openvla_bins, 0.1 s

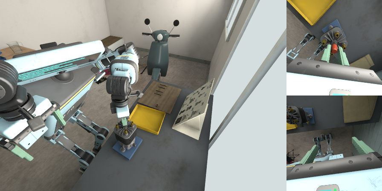R -292 126 391, 0 74 67, -33 64 -70, 110. L -91 117 611, 0 74 67, 25 65 -71, 23. Base. Camera 1484, 0 -74 -67

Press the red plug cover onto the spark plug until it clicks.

128 128 128 128 128 128 255 128 125 125 128 128 128 54 128 128 128
